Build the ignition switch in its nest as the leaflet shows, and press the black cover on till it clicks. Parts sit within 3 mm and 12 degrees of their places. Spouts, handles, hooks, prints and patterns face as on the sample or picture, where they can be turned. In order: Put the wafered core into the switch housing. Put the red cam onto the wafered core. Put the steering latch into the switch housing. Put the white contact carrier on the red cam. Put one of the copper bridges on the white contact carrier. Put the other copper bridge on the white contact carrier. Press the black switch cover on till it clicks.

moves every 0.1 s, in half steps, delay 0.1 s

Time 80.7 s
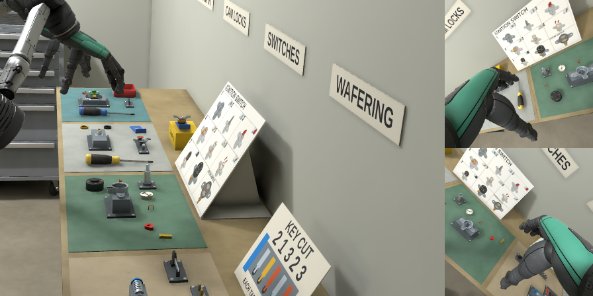C518 R433602649500600500590500543096t515488623i521606624m504606625r487607622l472604602e402597566 L404613726500600499410500456096t515512623i521394624m504394625r487393622l472396602e320600763

hold
B503496500
B510486500
B519473500
B526462501
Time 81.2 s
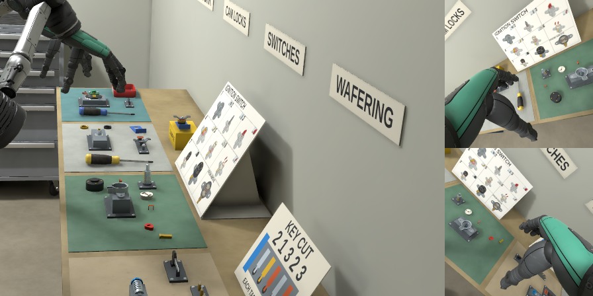C518 R435601648500600500590500543096t515488623i521606624m504606625r487607622l472604602e404597565 L406612725501600499410500456096t515512623i521394624m504394625r487393622l472396602e323600762

B531455501
B532453500
B530456500
B524465500
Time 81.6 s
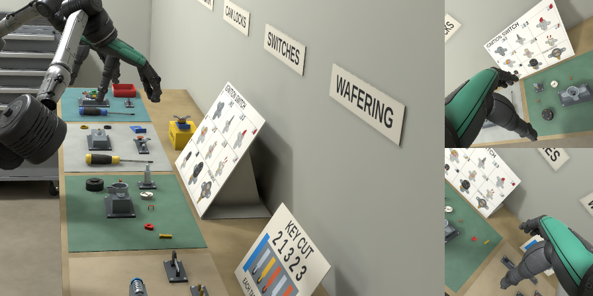C518 R457603636499600500590500543096t515488623i521606624m504606625r487607622l472604602e423598554 L428613712500600499410499456096t515512623i521394624m504394625r487393622l472396602e341600752

B516478501
B506491500
hold
hold
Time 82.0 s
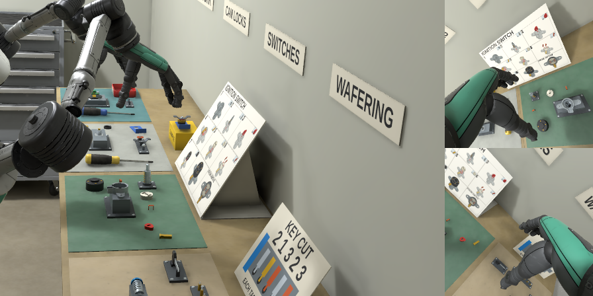C518 R466603631499600501590501544096t515488623i521606624m504606625r487607622l472604602e434598548 L437613707499600500410499455096t515512623i521394624m504394625r487393622l472396602e352600746

hold
R505502497
hold
hold
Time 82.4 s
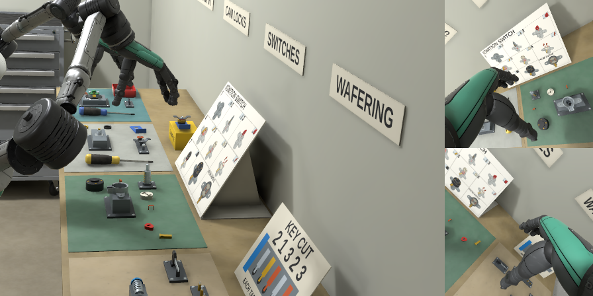C518 R464602632500600500590500544096t515488623i521606624m504606625r487607622l472604602e433597548 L435613708500600499410500455096t515512623i521394624m504394625r487393622l472396602e351600746

hold
hold
hold
hold
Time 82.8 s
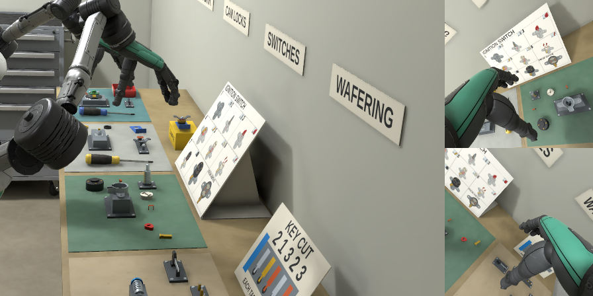C518 R464602632500600500590500544096t515488623i521606624m504606625r487607622l472604602e434597548 L435613708500600499410500456096t515512623i521394624m504394625r487393622l472396602e352600746

Lm500502500
Li498500500m500519499r500511501l500502501
Li496500500m500544485r500542494l502524507
Li495500500m502555462r502564467l506554496
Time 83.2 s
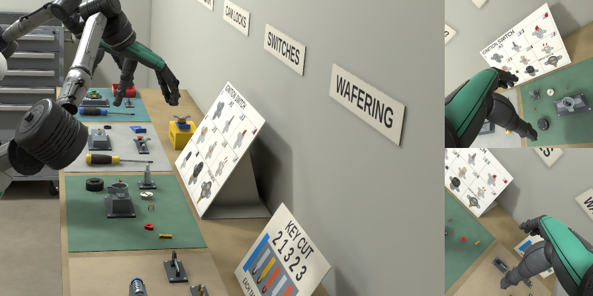C518 R464602632500600500590500544096t515488623i521606624m504606625r487607622l472604602e434597548 L435613708500600499410499456096t515512623i520394624m504406625r487400622l472397603e352600746

Lm502542456r503552448l507561468
Li498500500m502518468r502524456l504538454
Ll502512463
Lm500501494r500500495l500501486
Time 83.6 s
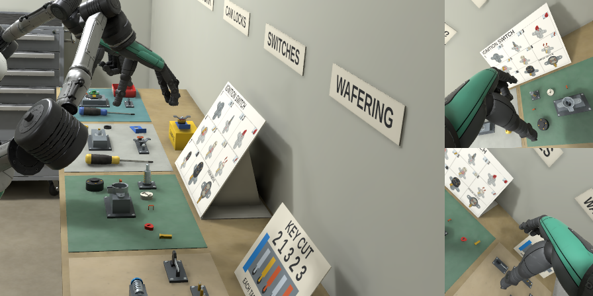C518 R464602632500600500590500544096t515488623i521606624m504606625r487607622l472604602e434597548 L435613708500600499410500456071t515512623i516395624m506456580r490460572l478462570e352600746

Li500501500m500500496r500499495l501500494
R502500492 L501508502t500494501i500506501
R507500483 L506524508500498500500t500489501i500511501
R519500464 L516544517502494499500t500488501i500515498r500500499
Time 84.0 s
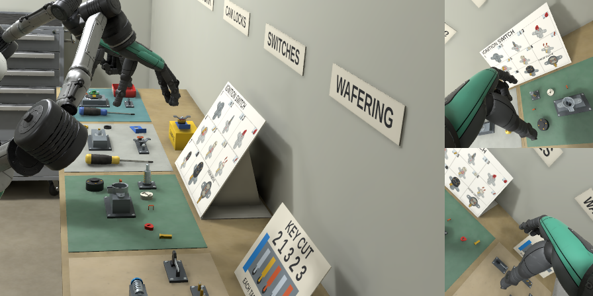C518 R465602631500600500590500544096t515488623i521606624m504606625r487607622l472604602e434598548 L435614708500600499410500455066t515509624i516399625m506456575r490460567l479461560e352601746

R529498442 L525556528503492497500t500489499i499514492
R539498420 L531568536503490497500t500489494i500513485
R546500405 L533576538503490497500t500487485i501511485
R550500398 L535582539503488497500t500489484i501510491e501528511
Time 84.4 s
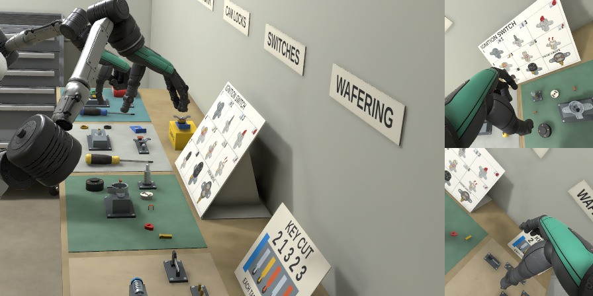C518 R471602618500600500590500544096t515488623i521606624m504606625r487607622l472604602e432603542 L441626715501600501413502450040t515493621i515419614m506456575r490460566l479461559e352606748

R550498396 L534586541503488497500t500492488i501510497e502526509
R550498396 L534590541504488495500t501490495i501510500
R550500398 L534592543504490495500t501490498i501511500
R548500405 L536590541504490495500t502489499i501506499
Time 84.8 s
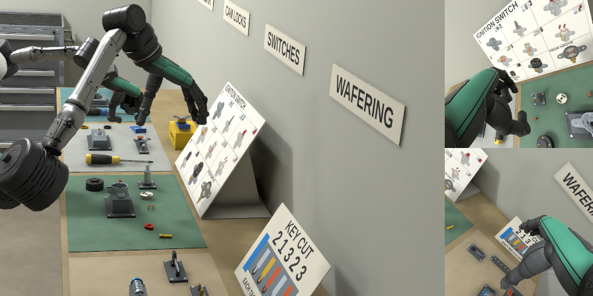C518 R481602596500600501590500544096t515488623i521606624m504606625r487607622l472604602e429611533 L448645723504600504418505443021t516480607i517431608m506456575r490460566l479461559e352612750

R543500414 L536588541504488495500t501492499i500504499
R531500434e489506487 L535582539504488495500t501495500i500502500e518524503
R521500456 L532576540504490495500t500500499i501504499m500500499e517522499
R510498478 L528564535503492497500t501493496i503513494m500500497r500500498l500499498e515518498
